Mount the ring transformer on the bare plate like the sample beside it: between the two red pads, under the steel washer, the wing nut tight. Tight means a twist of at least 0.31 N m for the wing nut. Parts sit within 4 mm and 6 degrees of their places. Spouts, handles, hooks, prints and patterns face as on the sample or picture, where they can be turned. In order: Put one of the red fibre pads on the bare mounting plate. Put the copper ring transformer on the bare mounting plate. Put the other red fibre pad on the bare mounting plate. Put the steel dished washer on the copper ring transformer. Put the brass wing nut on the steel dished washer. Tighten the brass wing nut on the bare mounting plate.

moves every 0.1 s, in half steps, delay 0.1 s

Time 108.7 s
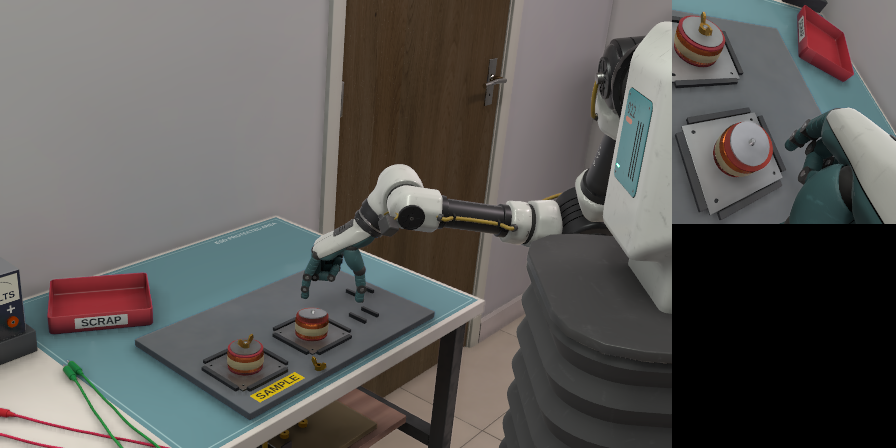C522 R506660563500600500400500504055t516499624i515595626m506543574r490540566l479539560e610619558

hold
hold
R502514500
R504528503502500500500
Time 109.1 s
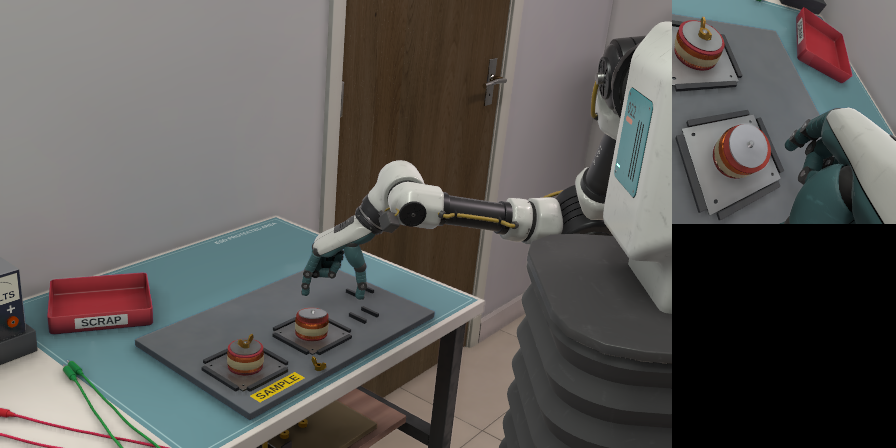C522 R506660563500600500400500504055t516499624i515595626m506543574r490540566l479539560e610619558

R504534501
R501524494
R501512492
R501502492
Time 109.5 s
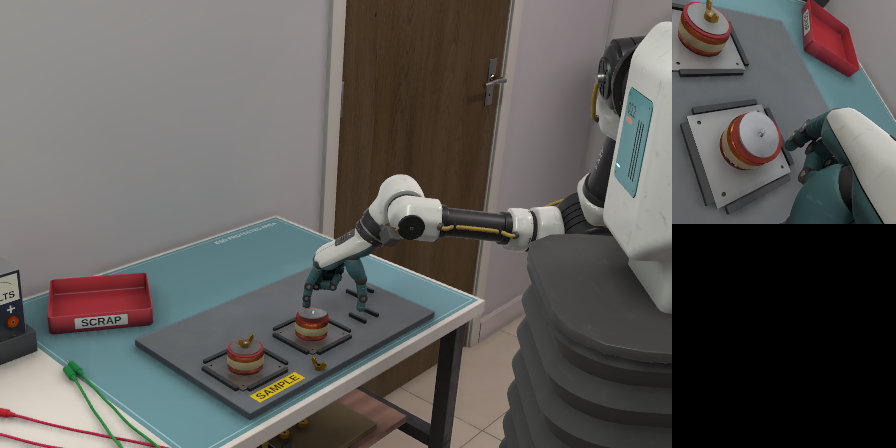C522 R507667563500600500400500504055t516499624i515595626m506543574r490540566l479539560e610621554

R501498492
R501498492
hold
hold
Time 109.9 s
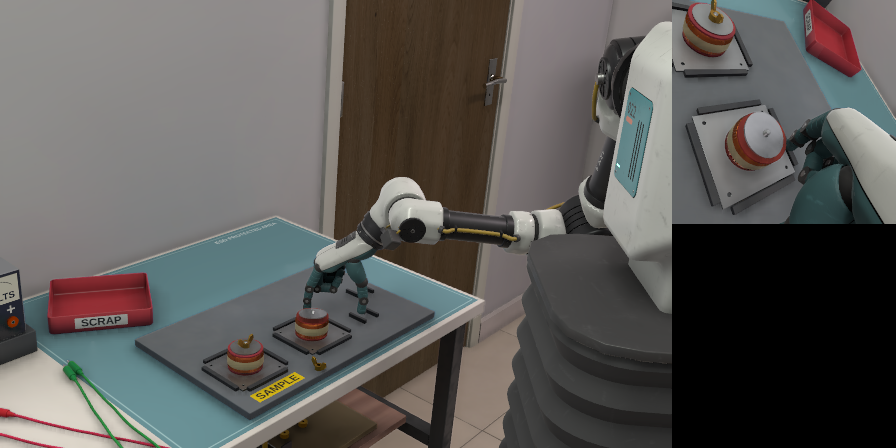C522 R507667562500600500400500505055t516499624i515595626m506543574r490540566l479539560e611622553

R497494504
R497488508
R497472508
R498460502
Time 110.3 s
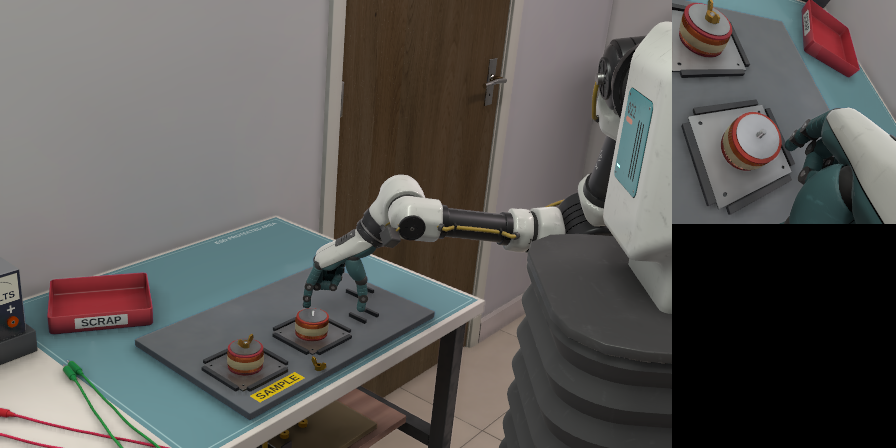C522 R507665564500600500400500505055t516499624i515595626m506543574r490540566l479539560e611620556

R500468498
hold
R500496498
hold
hold
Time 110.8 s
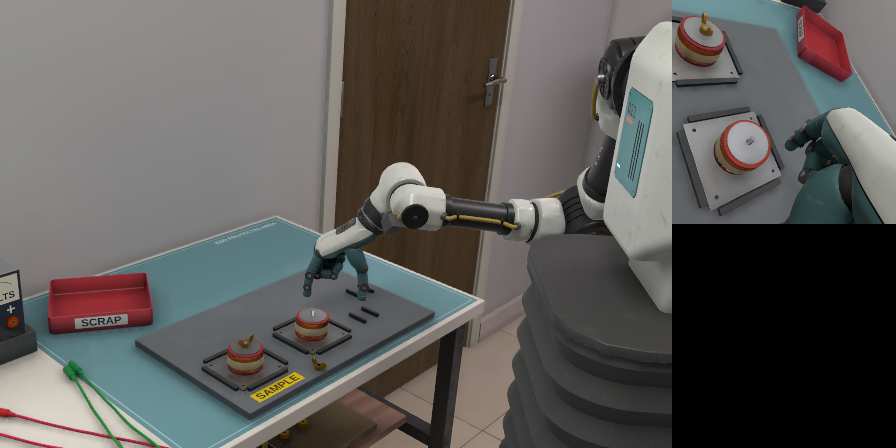C522 R507661564500600500400500504055t516499624i515595626m506543574r490540566l479539560e611619558

hold
R496494489500490500500t500506498i500493496
R494494477500482500500t500511491i500490491
R492498464498472500500t500514483i500488484
R493504452498468500500t500510485i501489486
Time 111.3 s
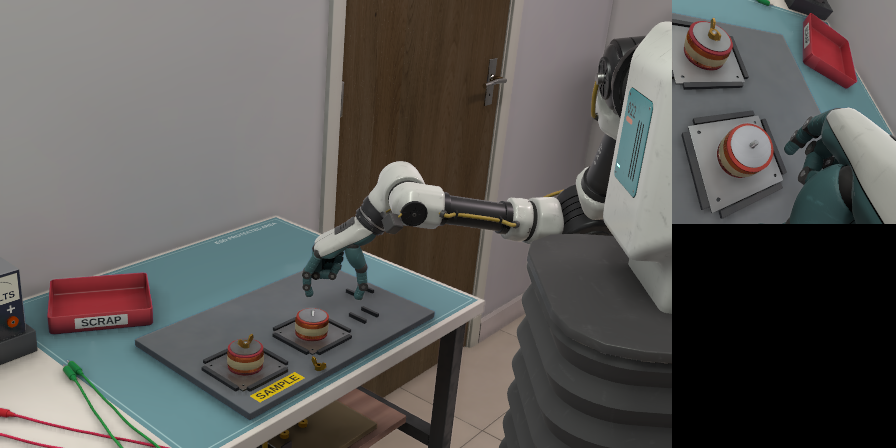C522 R506661561500600500400500496040t516509619i515584619m506543574r490540566l479539560e609619557

R490510441498464500500t501511491i502490492
R488514433498464500500t501510497i502490497
R489518429498464500500t501510499i501494499
R489520429498464500500i500495500
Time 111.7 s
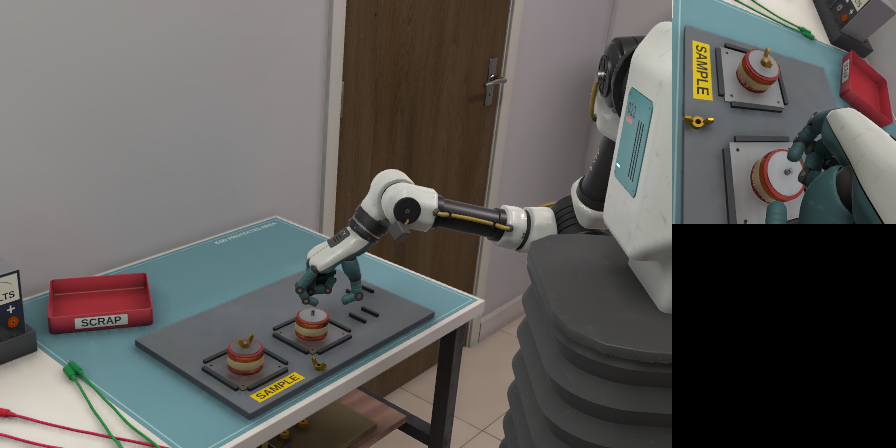C522 R504663549500600499404500471019t517523606i517571608m506543574r490540566l479539560e604624549

R489520429498464498500t500496500i500499500
R488520431498464498500t499495500i500498500m500500498r500500498l500500498
R489518439498464500500t500501500i500498500m500500501r499500500l500499500
R491514450498466500500t500503500m500500501
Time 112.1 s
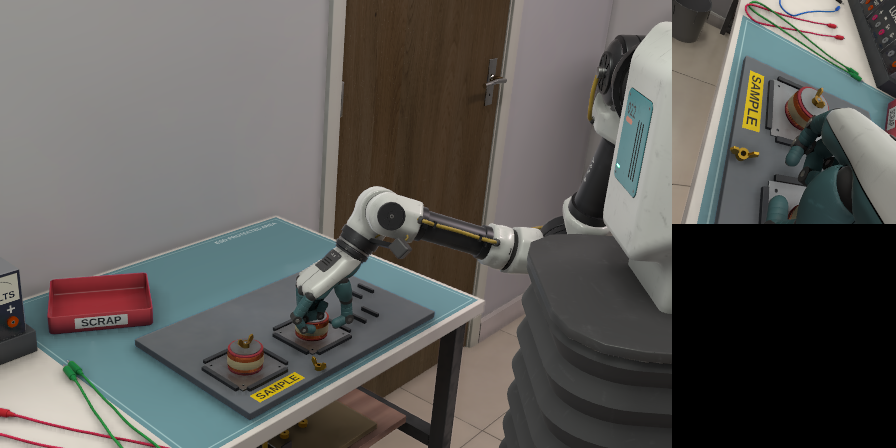C522 R502668535502600498415501447018t516522606i517568608m506543573r490540565l479539559e597629537

R493510462498472500500t501504500m500500501r500500501l500500501
R495506473498480500500t500501499i500498499m500500499l500501500
R499502486500490500500t500501499i500497499m500500497r500501498l501501498
R501498494500496500500i500499500m500501500r500501500l501500500
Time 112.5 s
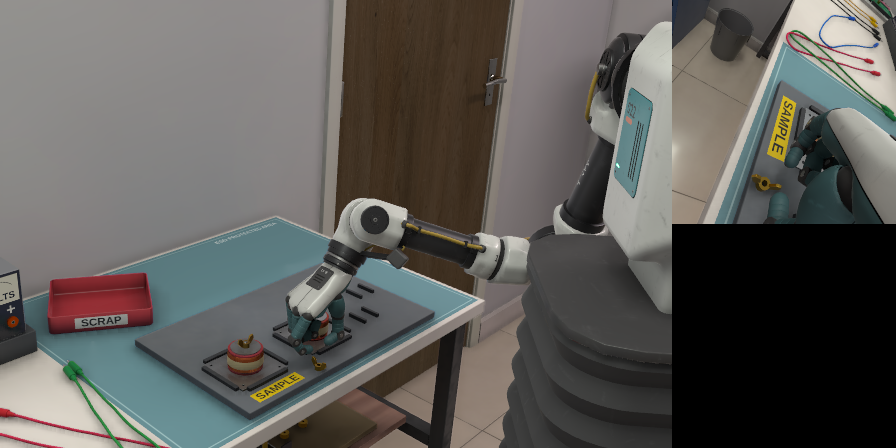C522 R500671528502600497426500433013t517526606i517566607m506543574r490540566l478539560e593629534

Rt500501500i500498500m500500499r500500499l500500499
Rt501501501i500501501m500500502r500499501l500500501
R500500498
R500516498500492500500r500500501
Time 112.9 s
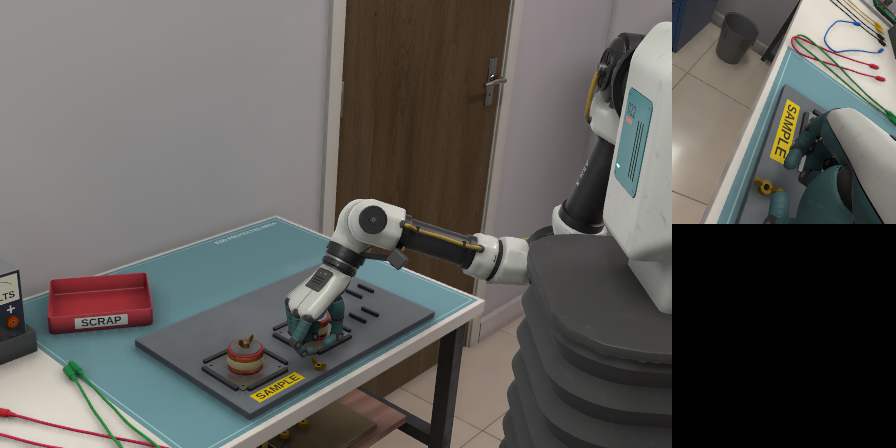C522 R501671528502600497426500432012t518528606i518566608m506543574r490540566l479539559e593629534

R502532498500484500500
R500532498502486500500
R500524498
R500516498
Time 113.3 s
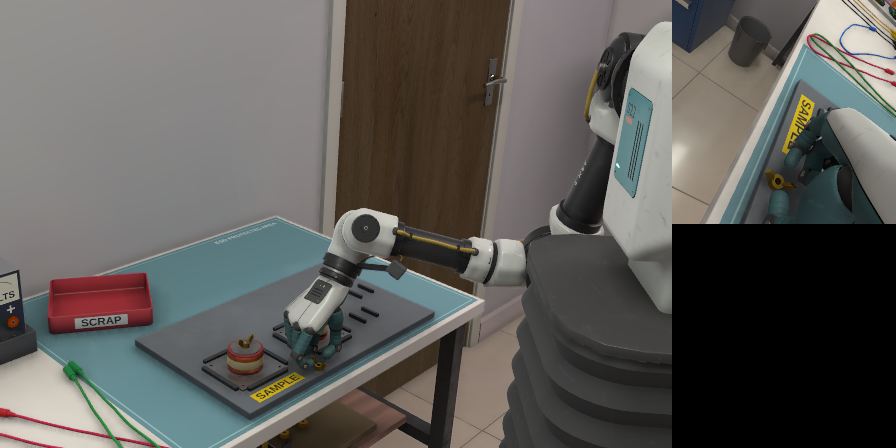C522 R501677528503600498432500427012t518528606i518566608m506543574r490540566l479539560e591629533

R500510498
R500504498
hold
hold
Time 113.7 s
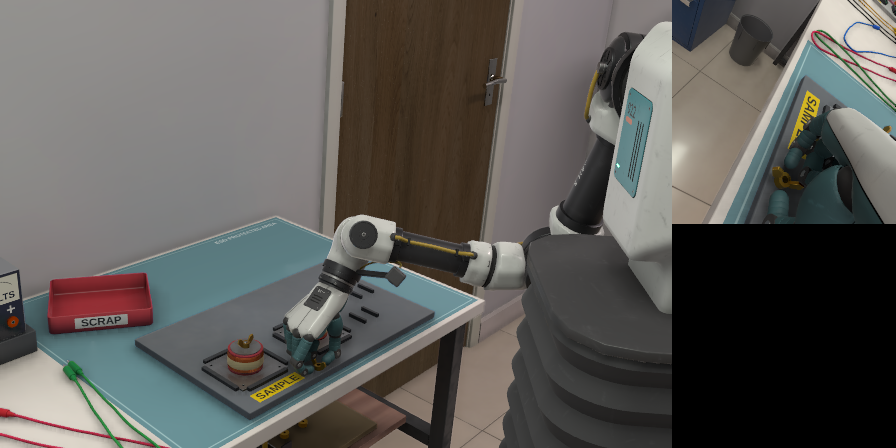C522 R501679528503600498432500427012t518528606i518566608m506543574r490540566l479539560e591629532

Rt500505500i501495500
hold
Ri500495500
Rt500502500i500495500
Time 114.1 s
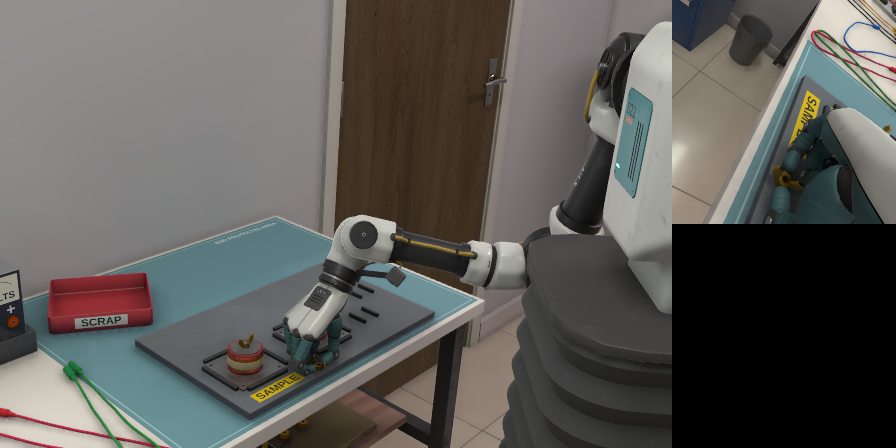C522 R501679528503600498432500427005t518532607i518561608m506543574r490540566l479539560e591629532

Ri500495500
Rt500502500i501495500
Rt500500499i500499499
Rt500502498i500498498m500500497r500500497l500500498
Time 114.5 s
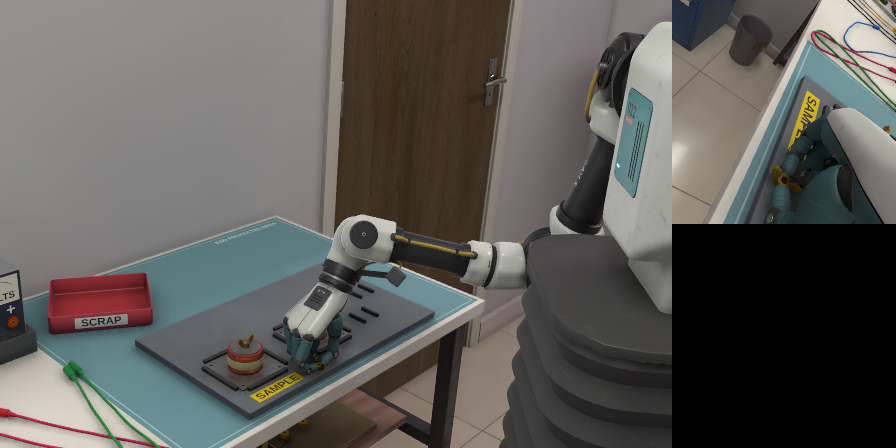C522 R501679528503600498432500427003t518532607i519558608m506543574r490540566l479539560e591629532

R500496500
R500486498t501504498i501496498m500500497r500500497l501500497
R500478498t500503499m500500497r500500497
R500476498m500500497r500500497l501500498
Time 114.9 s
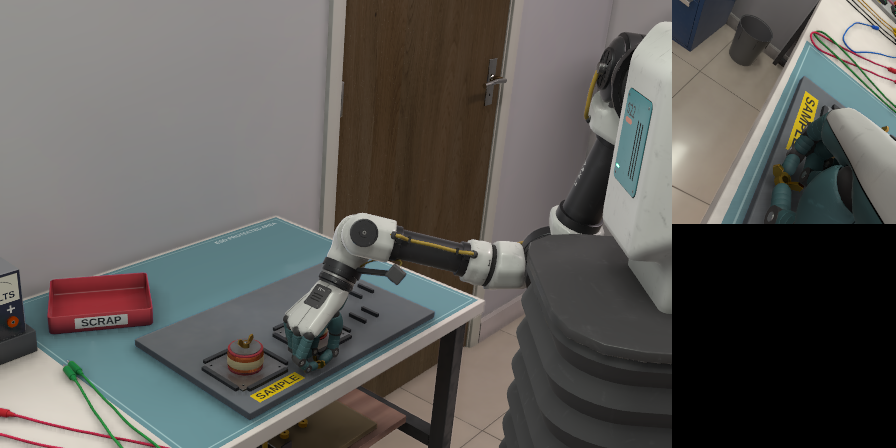C522 R501677528503600498432500427002t518534606i519557608m506543571r490540563l479540557e591629533

R500476498m500500497r500500497l500500498
R500474498m500500497r500500497l500500498
R500478498
Rm500500497r500501498l500501498
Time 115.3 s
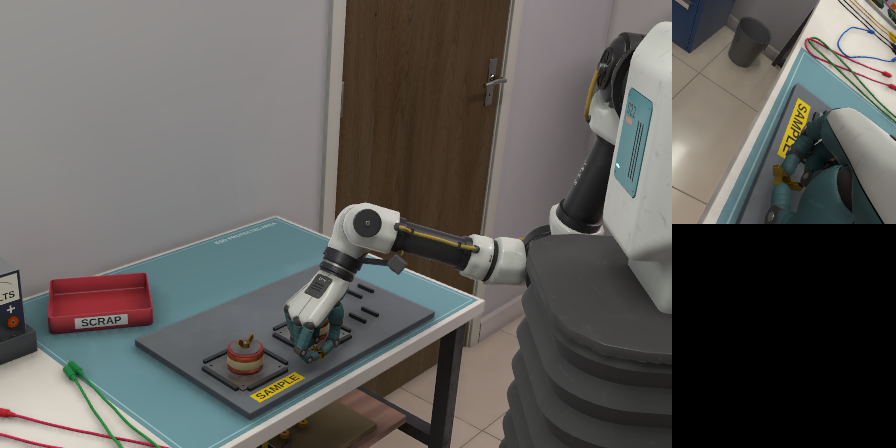C522 R501672528502600498432500427002t518534606i519557608m506544567r490540559l479540554e592629534

hold
hold
R498492510498496500500m500501500r499502499l500501499
R495488526498492500500
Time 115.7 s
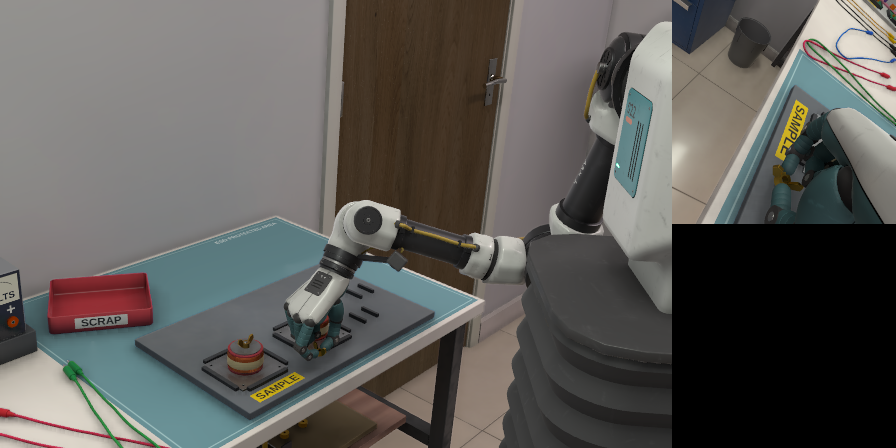C522 R501672528503600498433500426002t518534606i519557608m506544565r490541558l478541553e591629535

R494482544500486500500
R492480555500484500500
R490474567500482500500
R490472577500482500500
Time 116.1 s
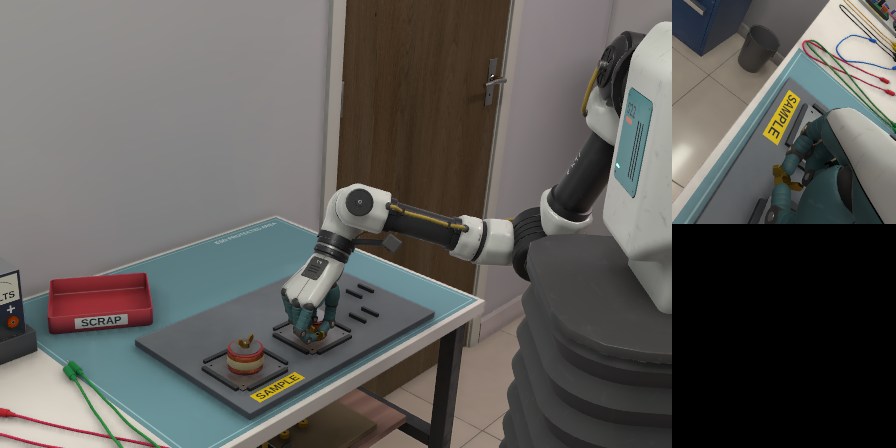C522 R499668539503600498441500419002t518534606i519557608m506545565r490542557l478542552e587624546

R489476573500482500500
R491482561500484500500
R494492542500486500500
R497500528500490500500
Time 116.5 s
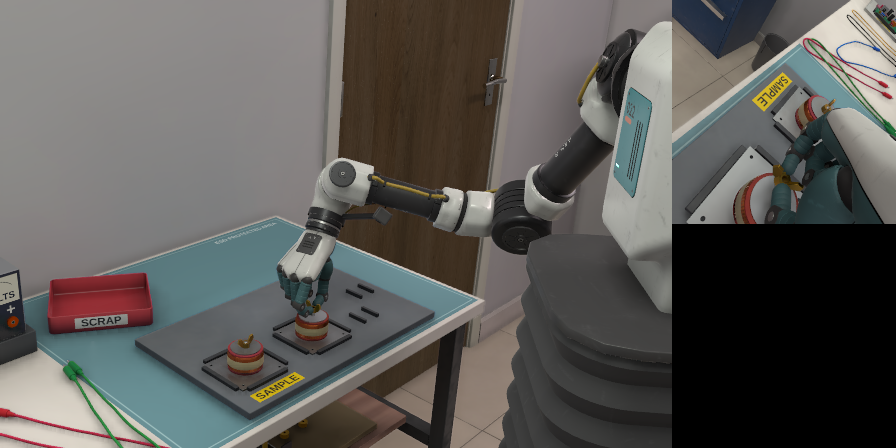C522 R497665553503600498451500413002t518534606i519557608m506545565r490542557l478542552e581617555

R499500514
hold
hold
hold
R501498496
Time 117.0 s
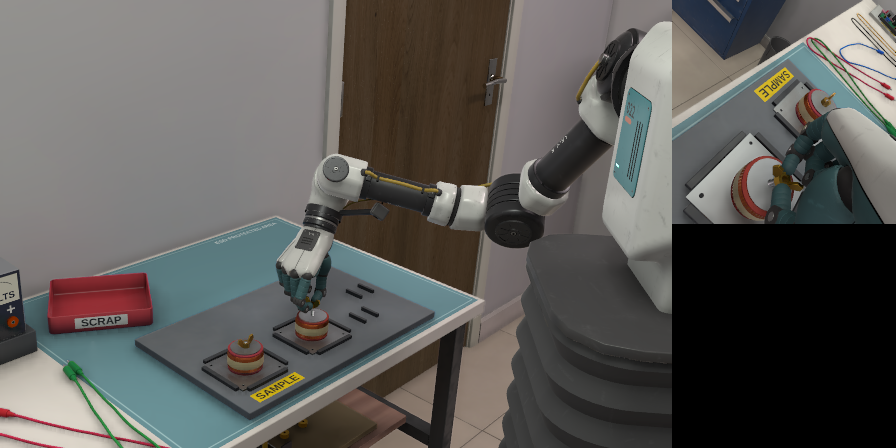C522 R497666555503600498453500412002t518534606i519557608m506545565r490542557l478542552e579616556

hold
R501502496502498500500
R503504496
R502504498
R502504498
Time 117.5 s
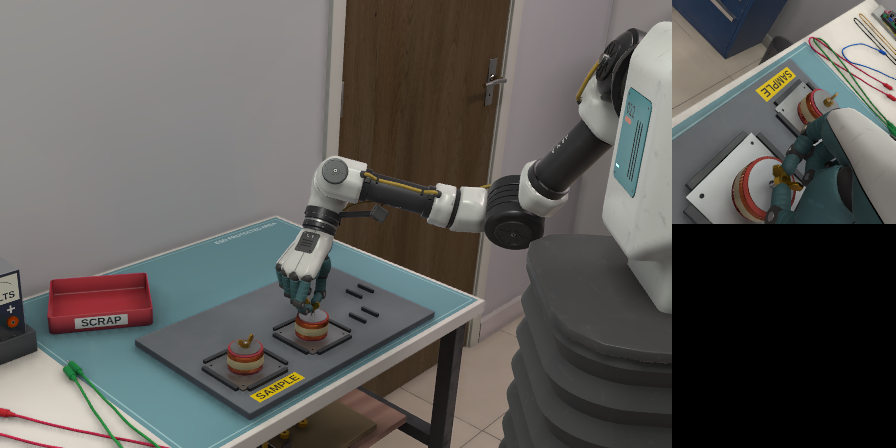C522 R497667555503600499453500411002t518534606i519557608m506545565r490542557l478542552e579617555

R502504498
R502504498
hold
R500498498
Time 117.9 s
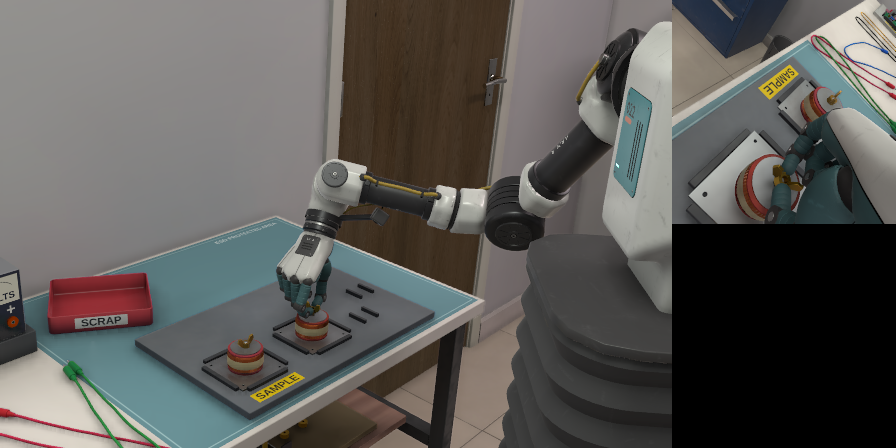C522 R497668555503600499453500412002t518534606i519557608m506545565r490542557l478542552e579617554

hold
hold
R500498498501510504500
R500498498505524507500
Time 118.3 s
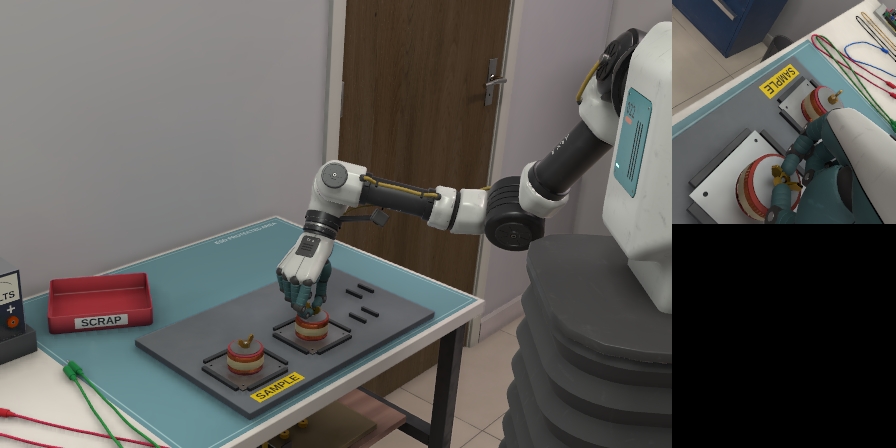C522 R497668555502600499451500413002t518534606i519557608m506545565r490542557l478542552e580617555

R504498501505548505500
R504498501502570502500
R504498501500588502500t501503499i500497499
R504498499500598500500i500496499
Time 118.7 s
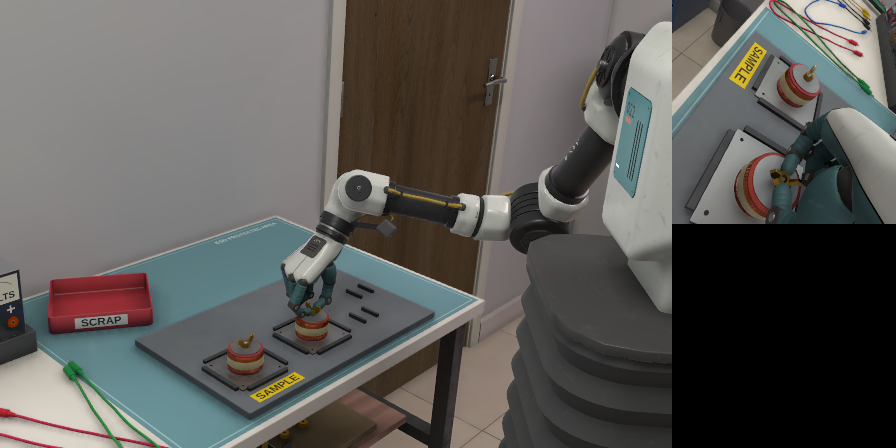C522 R497668555500600500423500436002t517534606i519557608m506545565r490542557l478542552e589619555

R504498499500604500500
R502500498500608500500t502503498
R502500498502610500500
R502500498502608500500
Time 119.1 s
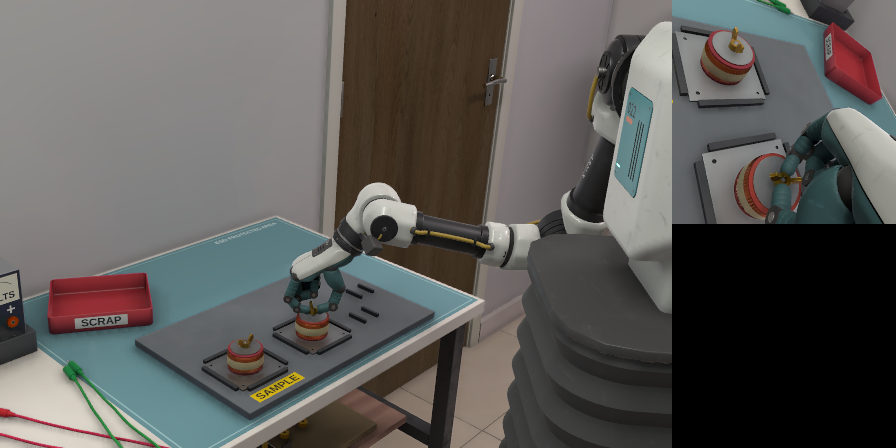C522 R498668556500600499400500503002t518534606i518557608m506545565r490542557l478542552e600626545

R505498497502610500500
R503500496500608498500
R503500494500608498500
R503498494502606498500
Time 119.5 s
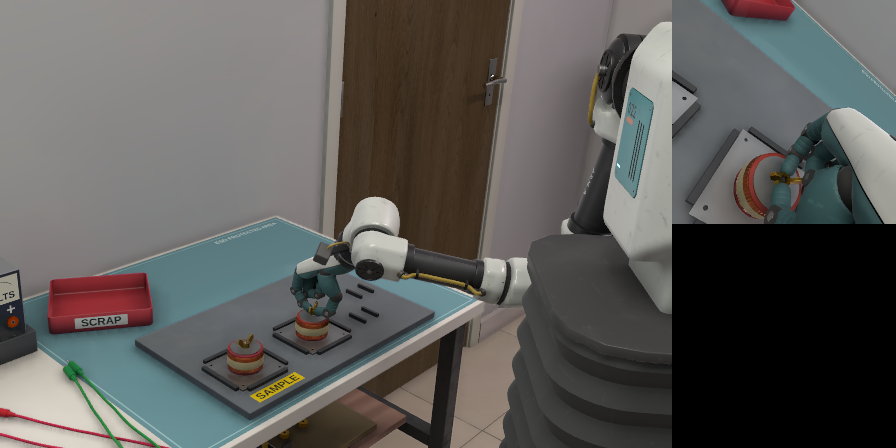C522 R498668555499600499438500578002t518534606i518557608m506545565r490542557l478542552e592632520

R501498494502594498500
R501498496500574498500t500502499
R501498496500544498500t500501500i500499500
Rt500499500i500501500
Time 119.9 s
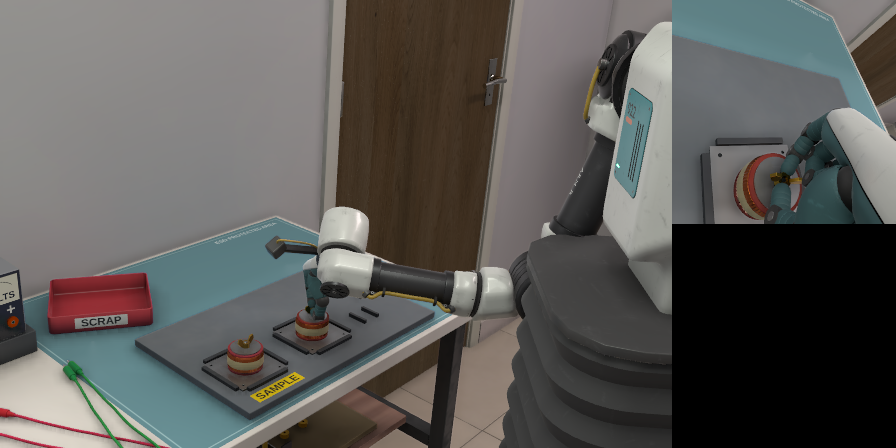C522 R499668555498600501486499599002t518534606i518557608m506545565r490542557l478542552e582630513

Rt501497500i500503500
Rt501495500i500505500
Rt500494501i499507499m500499504r500498503l501498502
Rt499498500i499504499m500500506r500497504l500499503
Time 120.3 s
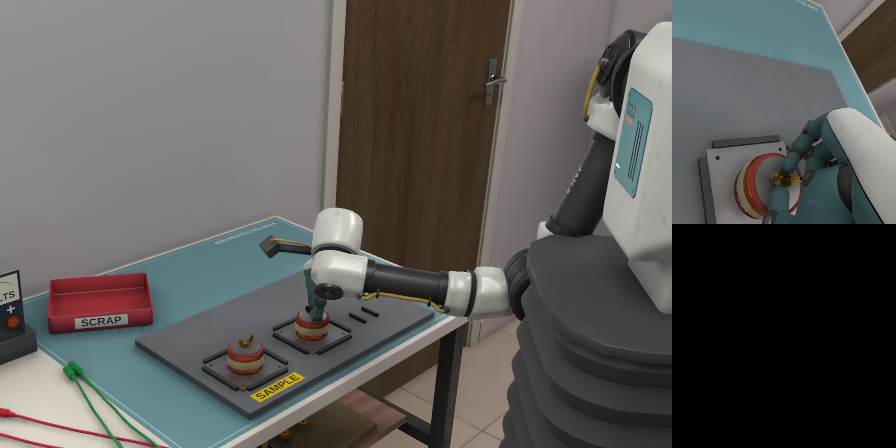C522 R499668555499600501487499599010t518528606i518563608m506544566r490542558l478541553e581629513

Rt499501500m500500506r500499507l500500504
Rt499499500i499503500m500500505r500500505l500500503
R500488498i500503500l500500503
R500474498t499496500i499504500r500500502
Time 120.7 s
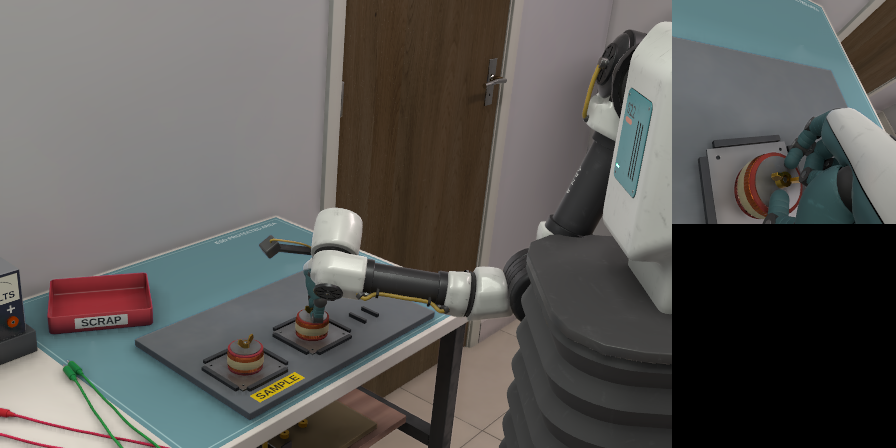C522 R499668555499600501487499599012t517528607i517566608m506544572r490540564l478540557e581629513

R498460498t500496500i500504500m500500502
R498454498t500496500i500504500m500500501
R497456495t500496500i500504500l501499501
R497464495
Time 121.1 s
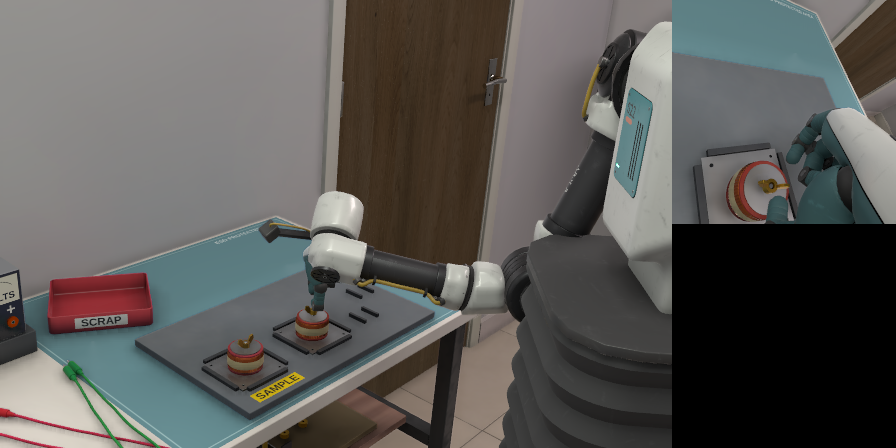C522 R498660555499600501487499599021t517522607i517572608m506544574r490540566l478540558e579629513

R498478498
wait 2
Rl500500501
hold
Rt500498503i499503505
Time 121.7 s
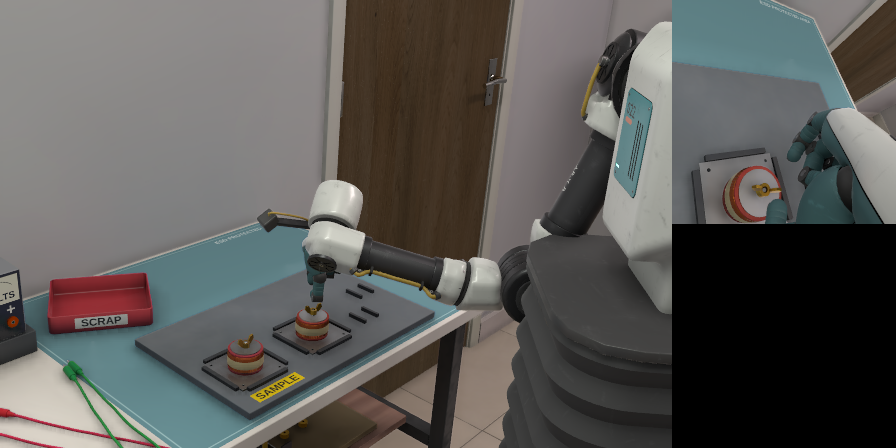C522 R498657555499600501487499599023t517521607i517573608m506544574r490540566l478539560e578628513

Rt501491512i498512514
Rt501480517i498523516
Rt501473512i500525509
Rt500477504i501514502
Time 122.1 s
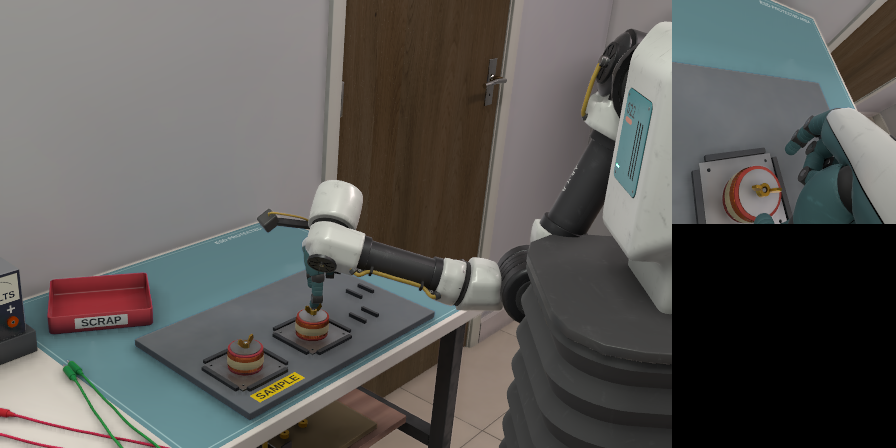C522 R498657555499600501487499599049t518505622i514594625m506544574r490540566l478539560e578628513

Rt497488499i500507499
Rt497496499i500503499
hold
hold
R502496498498486498500t500506501i500493501
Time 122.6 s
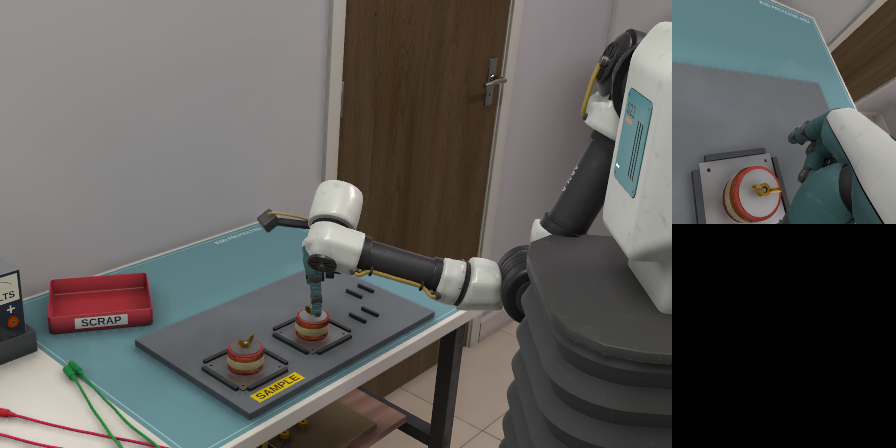C522 R498657555499600501487499599071t515488623i515604624m506544574r490540566l478539560e578628513

R502496498498466498500t500511501i500488501
R502500500500436500500t500514501i500489500
R502502500500412500500t500512500i500493499
R502500500500398500500t500512500i500491499
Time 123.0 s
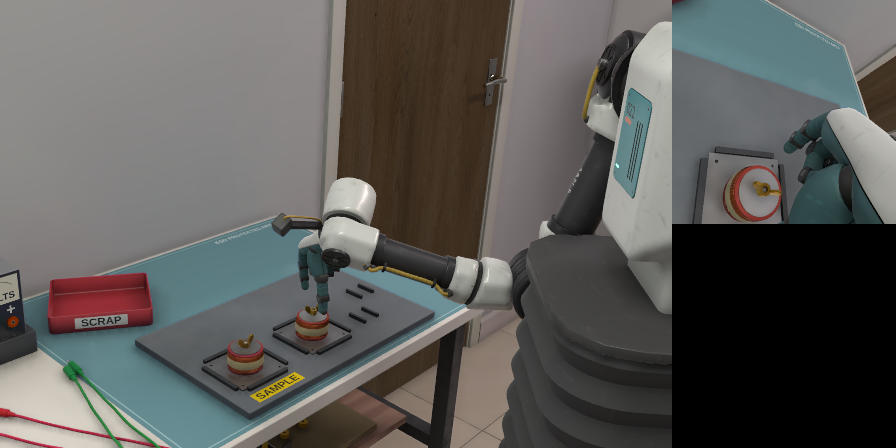C522 R498658555501600500448501586049t515503624i515590625m506544574r490540566l478539560e586631517

R500496498500396502500t500513500i500488500
R500496498500394502500t500512500i500488500
R500496498498396502500t500511500i500488500
R501498496498394502500t500509500i500488500
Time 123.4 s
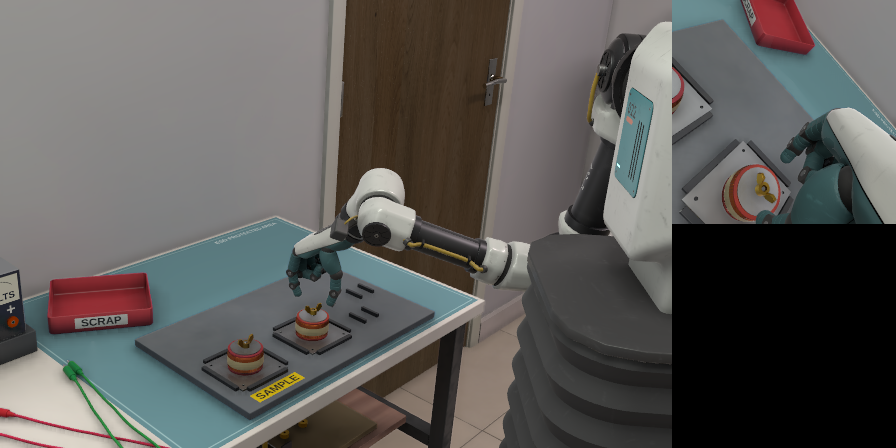C522 R498658555501600500404501528027t515518624i515575625m506544574r490540566l478539560e598629536

R499496496498394502500t500508500i500488500
R500496498498396500500t500509500
R498496498498396500500t500510500i500494500
R498498498498396500500t500502499i500496499m500500499l501500499
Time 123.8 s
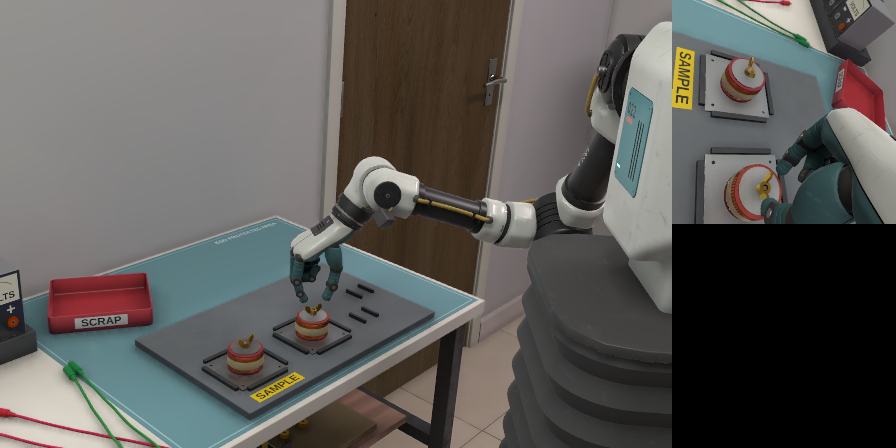C522 R498658555501600501410501456010t515529625i515563626m506544574r490540566l478539560e596620557

R498496498498396502500t500502499i501493499m500500497r500500498l501500498
R500496498498396502500t500501500i500498500m499500500r501500500l500499500
R501500496498400500500t500505499i500498499m500500499r500500499l500500499
R499510496498432500500t500502500i500503500m500500502r500500501l500500501
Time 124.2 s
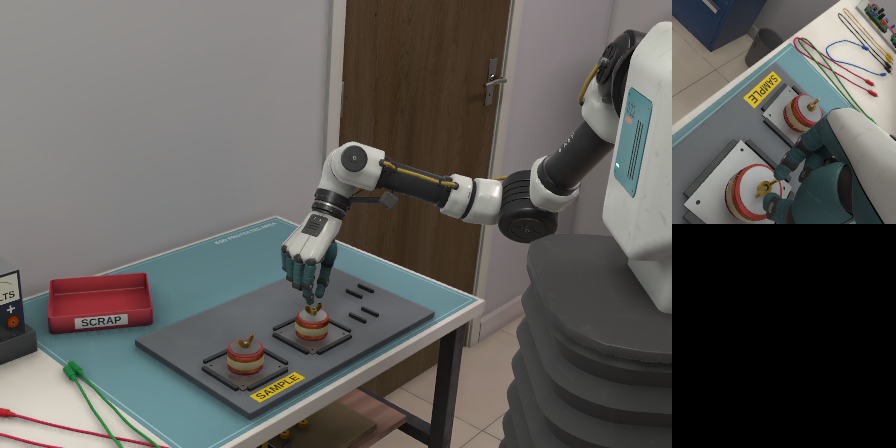C522 R498659555500600501462501407005t515532624i516559625m506544573r490540565l479539559e580615558

R501520496498470500500t500501500i500499500m500500501
R502520498500506498500t500501500i500498500m500500498r500501498l500500499
R502512498500534500500r500500497l501500497
R504504501502566500500t500500501i500503501m500500501r500500501l500500501
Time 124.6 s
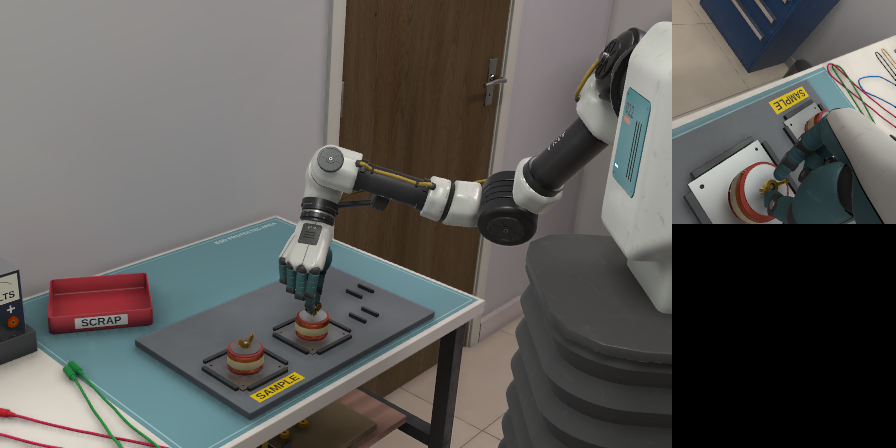C522 R497663554500600500465500406002t515533624i516557625m506544572r490541564l479539558e579616556

R504500501502590500500i499504501m500500502r500500502l500500502
R502498500500602500500i499504501m500500502r500500502
R500498498500606500500r500500501
R498496498500606500500
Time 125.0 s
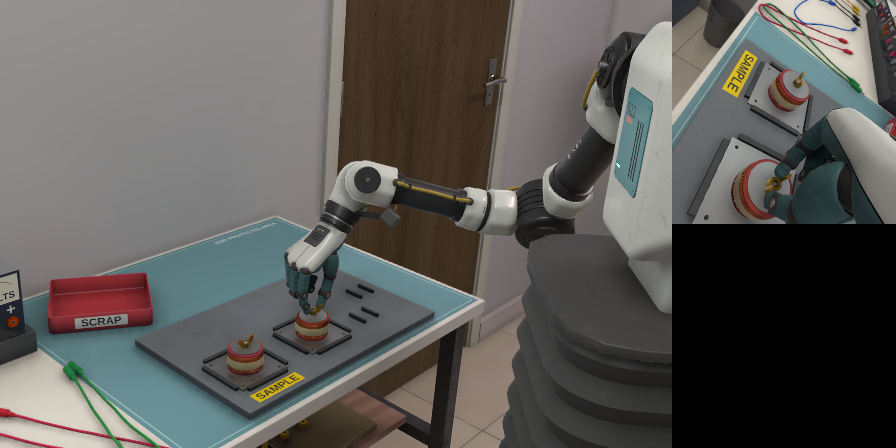C522 R498663555501600500414501450005t515532625i515562626m506544574r490540566l478539560e595620556

R498496498502604500500
R498498498502606500500
R500498498502606500500
R500498498502606500500t501500499i500500499
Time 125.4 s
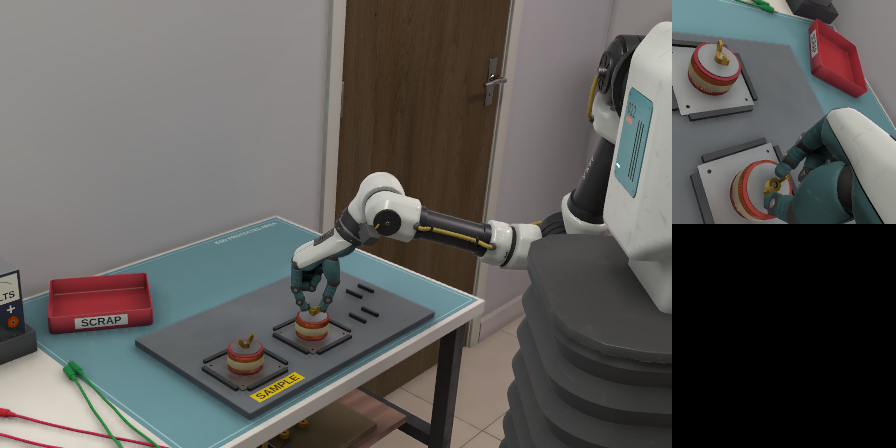C522 R498663555500600499402500522006t515532625i515562626m506544574r490540566l478539560e599629538

R500498498502606498500t501501499
R500498498500606498500
R500498498500606498500
R500498498501608496500t500504499i500496499m500500498r500500498l501500498
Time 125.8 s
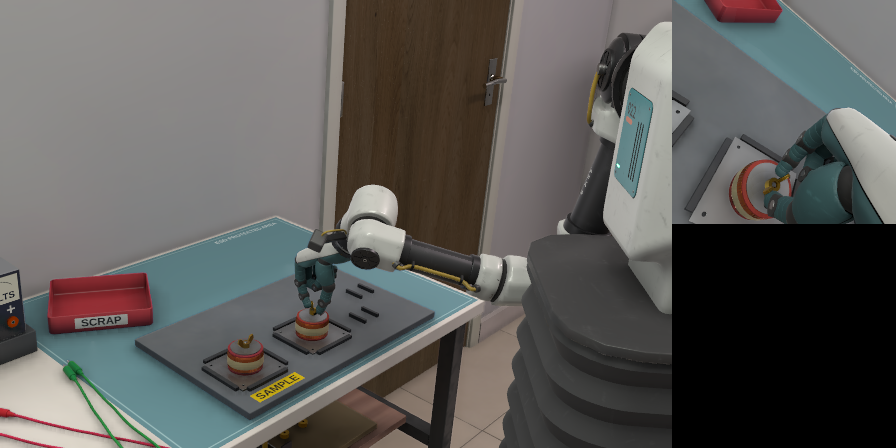C522 R498663555499600499435500576006t515532624i515562625m506544574r490540566l478539560e593631522

R501498496503606496500m500500497r500500497
R501498496502604498500m500500497r500500497l500500497
R501496496500592498500t501502500i500498500
R500484498500546498500t501500500i500499500m500500501r500500501l500500501
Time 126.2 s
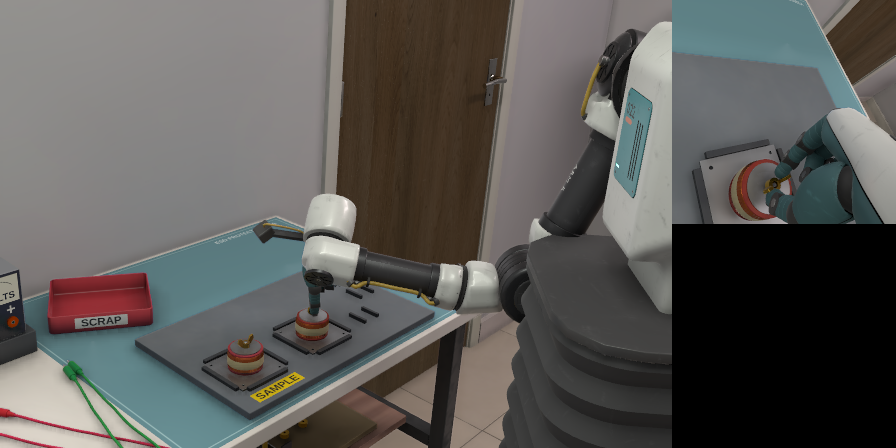C522 R498663555500600500511500599003t514534624i516560625m506544571r490540563l479539557e573627512

R500476498500490498500t500499500i500501500m500500502r500500502
R502480498500436500500
R502488498500404500500t500499500i500501500
R502492500500390500500t501498500i500501500m500500501r500500501l500500501
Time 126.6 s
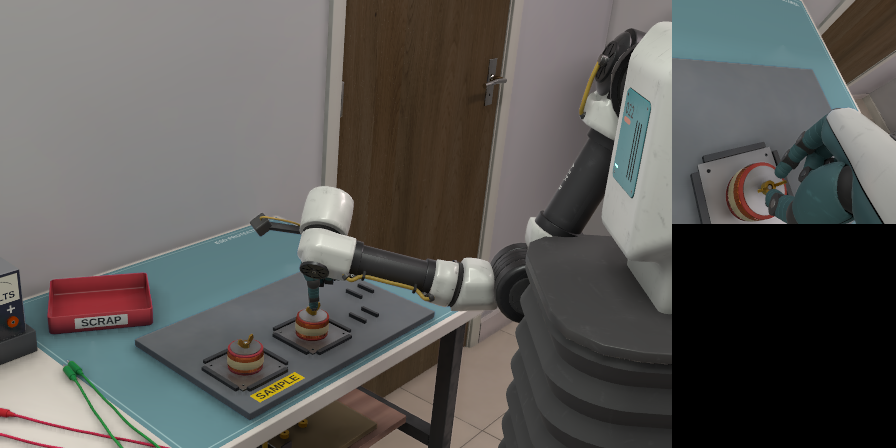C522 R498660555501600500489500599004t514534624i516561625m506544573r490540565l479539558e576628512

R500492500500384502500i500501500
R500492500500384502500t500498501i499502501
R500492498500384502500r500500501
R499492496498390502500t500504499i500497499m500499499r500500499l500500499
